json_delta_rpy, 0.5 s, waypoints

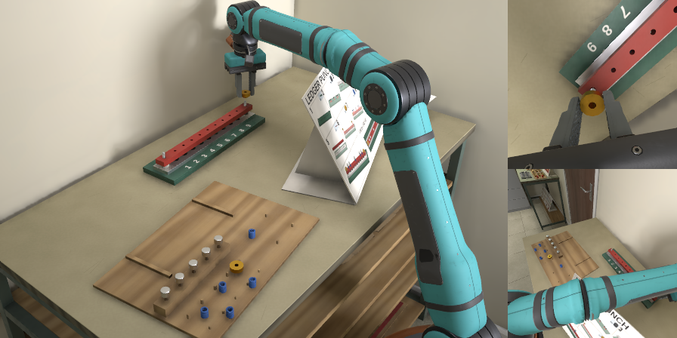R 878 -216 100, 0 1 -100, 49 87 1, 28. Base. Camera -143 1001 878, 53 -65 -55, -78 -63 0

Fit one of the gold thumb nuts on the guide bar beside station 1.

{"arm": {"position": {"x": 1.2, "y": -0.7, "z": -5.7}, "rotation": {"roll": -0.3, "pitch": -0.2, "yaw": -0.2}, "grip": 0.00}, "base": {"forward": 0.0, "left": -0.1, "turn_left": 0.0}}
